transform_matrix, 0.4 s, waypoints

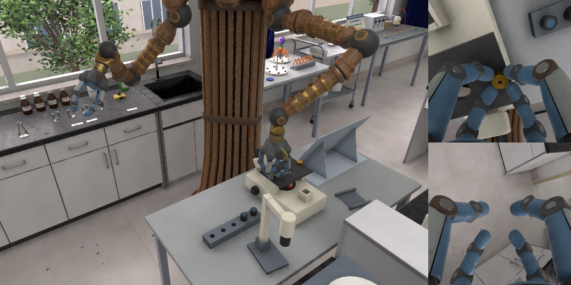R 622 -520 469, 67 -21 -71, -20 -98 10, 50, tips 0 -35 179, 35 0 179, 0 35 179, -35 0 179. L 526 292 184, 0 0 -100, 95 -31 0, 25, tips 0 22 178, 22 -4 177, -5 -23 177, -23 5 178. Base. Camera 1736 310 1073, -83 -19 -52, -22 98 -2
right matrix: 0.712 -0.196 0.675 0.622 -0.069 -0.975 -0.210 -0.520 0.699 0.103 -0.707 0.469; gripper: 0.050; thumb: 0.000 -0.035 0.179; index: 0.035 0.000 0.179; middle: 0.000 0.035 0.179; ring: -0.035 0.000 0.179
left matrix: 0.310 0.951 0.005 0.526 0.951 -0.310 0.001 0.292 0.003 0.004 -1.000 0.184; gripper: 0.025; thumb: 0.000 0.022 0.178; index: 0.022 -0.004 0.177; middle: -0.005 -0.023 0.177; ring: -0.023 0.005 0.178
base: 0.000 0.000 0.000

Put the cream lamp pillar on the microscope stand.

right matrix: 0.712 -0.196 0.674 0.622 -0.069 -0.975 -0.210 -0.519 0.699 0.103 -0.708 0.469; index: 0.035 0.000 0.178; middle: 0.000 0.035 0.178; ring: -0.034 0.000 0.179
left matrix: 0.311 0.950 0.005 0.526 0.950 -0.311 0.001 0.292 0.002 0.004 -1.000 0.184; gripper: 0.036; thumb: 0.000 0.028 0.179; index: 0.028 -0.001 0.179; middle: 0.000 -0.027 0.178; ring: -0.028 0.001 0.179
